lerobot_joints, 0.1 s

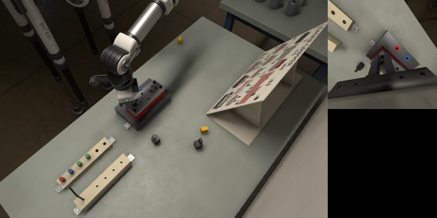R joints -39 105 94 122 79 78 -137, 618 -154 101, 0 0 -100, -83 57 0, 14. Torso joints 668. Base. Camera 1019 -389 823, -35 36 -87, 74 67 -2
{"j1.pos": -38.9, "j2.pos": 105.3, "j3.pos": 94.3, "j4.pos": 122.3, "j5.pos": 79.2, "j6.pos": 78.4, "j7.pos": -137.3, "grip.pos": 13, "t1.pos": 668.0, "forward.pos": 0.0, "left.pos": 0.0, "turn_left.pos": 0.0}

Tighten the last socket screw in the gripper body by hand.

{"j1.pos": -38.9, "j2.pos": 105.3, "j3.pos": 94.3, "j4.pos": 122.2, "j5.pos": 79.1, "j6.pos": 78.3, "j7.pos": -138.1, "grip.pos": 0, "t1.pos": 668.0, "forward.pos": 0.0, "left.pos": -0.1, "turn_left.pos": 0.0}
